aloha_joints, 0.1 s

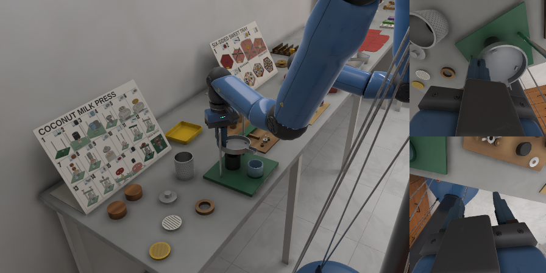R joints -4 -17 116 0 -99 -20, 331 -200 126, 0 0 -100, 40 -91 0, 61. L joints -26 16 79 -2 -98 -13, 483 31 123, -4 6 -100, -63 -78 -2, 4. Torso joints 831. Base. Camera -89 854 788, 52 -67 -54, -81 -59 -6
[-0.450, 0.282, 1.372, -0.039, -1.714, -0.233, 0.04, -0.064, -0.295, 2.022, -0.002, -1.723, -0.352, 0.65, 0.831, 0.000, 0.000, 0.000]

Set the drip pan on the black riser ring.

[-0.420, 0.262, 1.363, -0.010, -1.638, -0.181, 0.00, -0.060, -0.294, 2.020, -0.001, -1.722, -0.355, 0.65, 0.831, 0.000, 0.000, 0.000]
